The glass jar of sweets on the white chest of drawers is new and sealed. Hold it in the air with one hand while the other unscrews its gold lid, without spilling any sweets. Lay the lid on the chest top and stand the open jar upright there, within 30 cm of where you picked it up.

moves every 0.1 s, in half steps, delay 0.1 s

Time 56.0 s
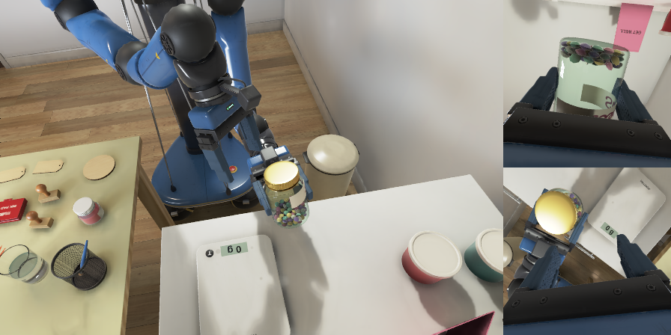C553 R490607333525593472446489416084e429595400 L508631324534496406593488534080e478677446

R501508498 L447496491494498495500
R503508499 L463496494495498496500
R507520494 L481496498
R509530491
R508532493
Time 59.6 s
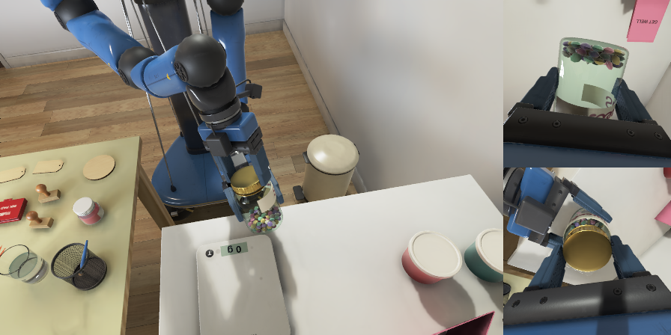C553 R492616331525593472594470483067e429598400 L497630323535491407592486536079e475676446

R500498500473400530500
R501498503473398530500 L499498502
R501498503473400530500
R501498503473400530500
R501498503473398530500 L497498501
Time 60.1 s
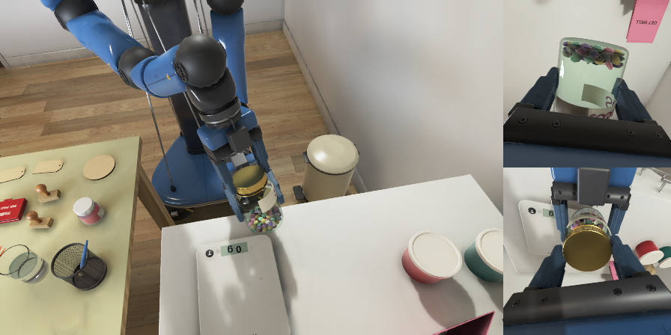C553 R492616331525593472570503572067e429598400 L498630323535491407592486536079e475676446

R501498503473398530500 L497500501
R501498503473400530500 L498500499
R501498503473400530500 L498500499
R501498503475398530500 L498502499
R501498503475398530500 L498502499
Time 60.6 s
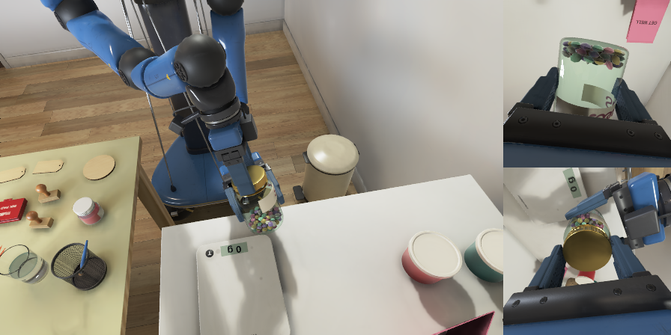C553 R492617331525593472479534592067e429598400 L498631323535491407592486536079e475677446

R500498504473400530500 L498502499
R502496505473400530500 L501502498
R502496505476402529500 L501504498
R500496504480418524500
R500498504485440518500
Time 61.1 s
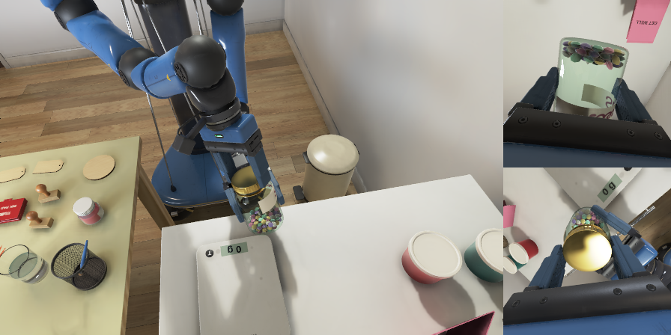C553 R492617331525593472409533527067e429598400 L498632322535490407592486536079e475677447

R501498503491466509500
hold
hold
hold
R498494504500500500507 L500498500
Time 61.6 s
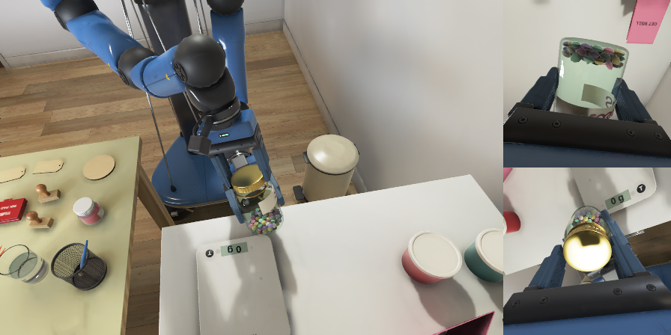C553 R492616331525593472404528505067e429598400 L498632322535490407592486536079e475677447

R498488505 L501500498
R494482508 L502506496500500500500
R496478509 L506512496
R508482506493494501500 L522516499502500501500
R522486505485486500500 L540518503503500503500
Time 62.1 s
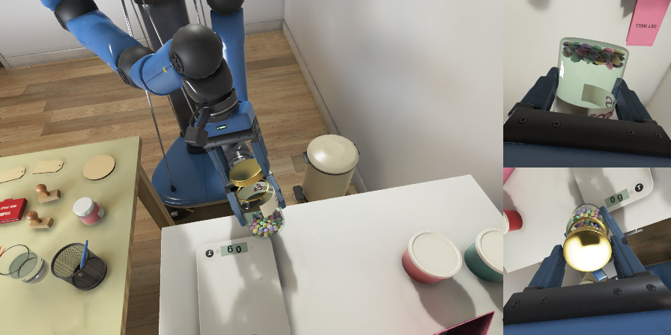C553 R492612332526592472404528504067e429597400 L499634321535490407592486536079e475677447

R532494506480480500500 L557518506506500505500
R541500506478478501500 L568516509508500506500
R545504503475478502500 L578512511507500508500
R543506502474478504500 L584512514507500508500
R543508502473478505500 L585510512507500508500
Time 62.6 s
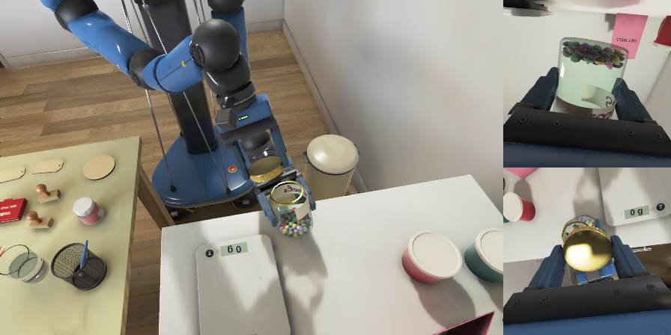C553 R503612333532585458406524477067e434602405 L519640324535500406593489535079e482677448

R543512502473478505500 L585510512509500509500
R544522500473480505500 L586508515509500509500
R544534500474480508500 L585508516509500509500
R540556503476482509500 L584508514509500509500
R534574502477486507500 L586508515507500508500
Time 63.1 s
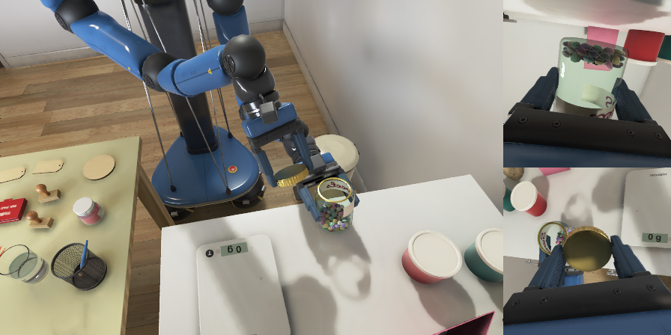C553 R515621333535576445411509455067e437610411 L543643327534511407594494533079e492674446

R526588501482490505500 L586508515508498506500
R518590499487492505500 L583508516510498507500
R511588500 L578504516509500509500
R505580502496498500500 L573504513507500508500
R501568503497498501500 L563504511506498505500
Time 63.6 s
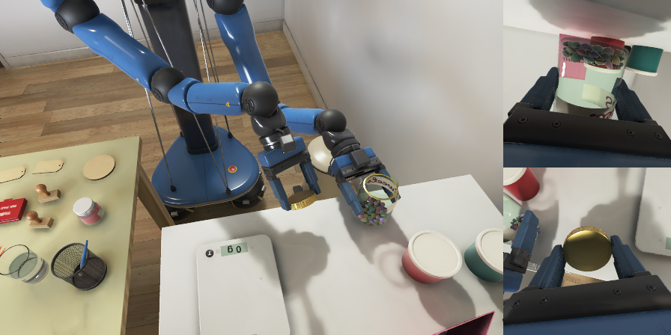C553 R520645333536571439414501449067e436624415 L565645331533521408594499533079e504669443

R500556500 L550502510505498504500
R501544494 L538500508505500504500
R504534491 L527500508
R507528490 L514498504
R506528492 L504498502500498500500
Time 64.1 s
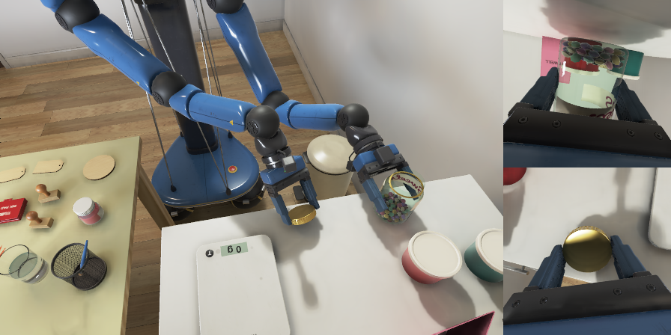C553 R521657331536570439414500449068e436624415 L575646333532525409594500533079e510666442

R502522496
hold
L497496501
hold
hold
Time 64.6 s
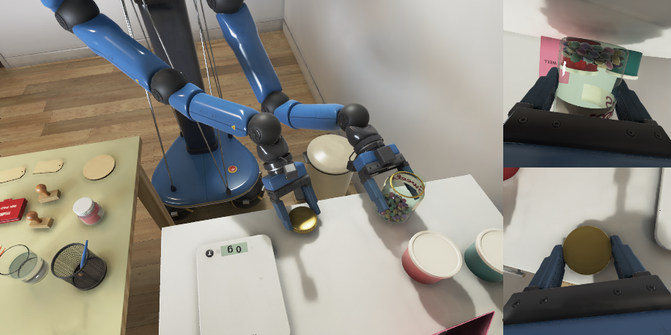C553 R521659331536571439414500449067e436622415 L575646333533525409594500534079e509666442

hold
R499498502500500500517
hold
hold
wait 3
R498490504 L499500502
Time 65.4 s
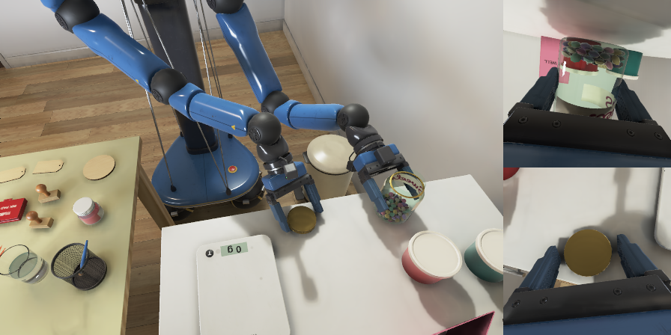C553 R521659331536571439414500449084e436622415 L575646333533526409594500534079e509666442

R493472510 L499504502
R485450519 L500508500
R474430528 L500508500
R469428530 L499508502
R468442527 L499506502
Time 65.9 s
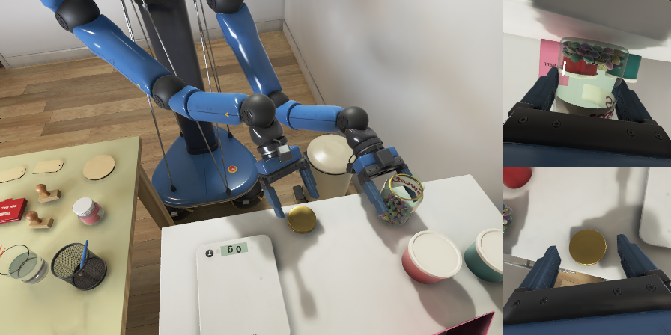C553 R516646336536571439414500449084e434630417 L575649333533525409594500534079e509666442

R476462520 L499502502
R489484510
hold
R500500500
hold
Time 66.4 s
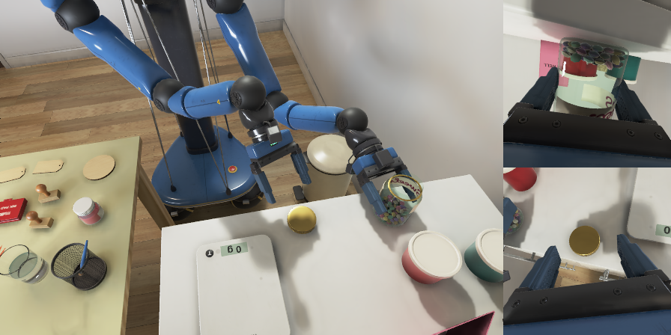C553 R513641339536571439414500449084e434633418 L575649333533526409594500534079e509666443

hold
L500500500500500500515
hold
hold
hold
hold
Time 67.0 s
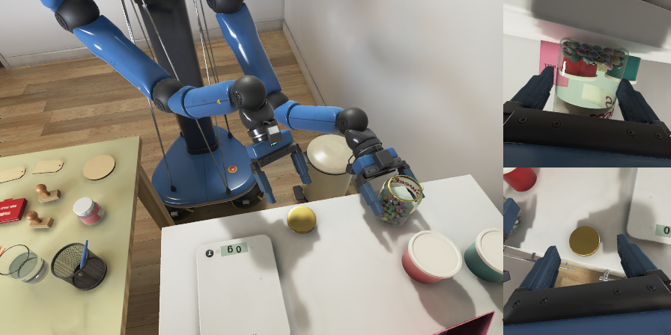C553 R513641339536571439414500449084e434633418 L575649333533526409594500534094e509666442

hold
L497500503
L494498513
L491496525
L485494542502500501500
L481490555504500502500
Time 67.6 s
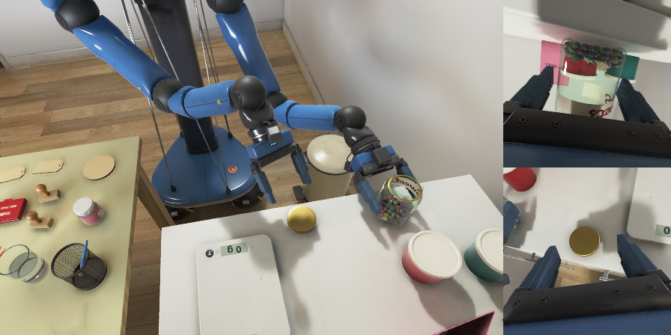C553 R513641339536571439414500449084e434633418 L574649337533526409594500534094e507669446

L478486563507500503500
L476484562509500504500
L481484553512500503500
L486486540512500503500
L493492521
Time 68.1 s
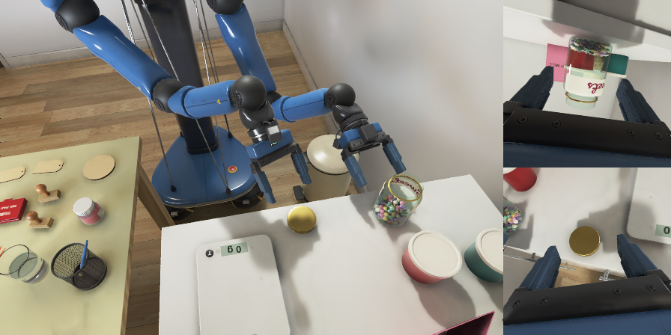C553 R513641339536571439414500449084e434632418 L568645352532534412594500534094e505673451

hold
hold
L500498500
hold
hold
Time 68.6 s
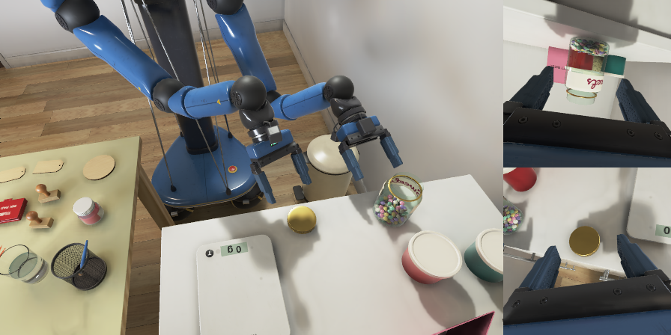C553 R513641339536571439414500449084e434632418 L568645354532535412594500534094e505673451

hold
hold
hold
hold
hold
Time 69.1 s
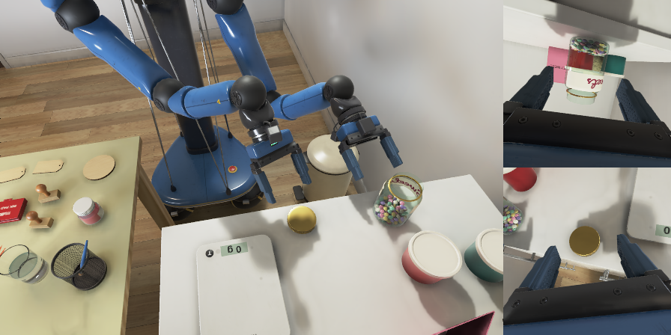C553 R513641339536571439414500449084e434632418 L568645354532535412594500534094e505673451

done
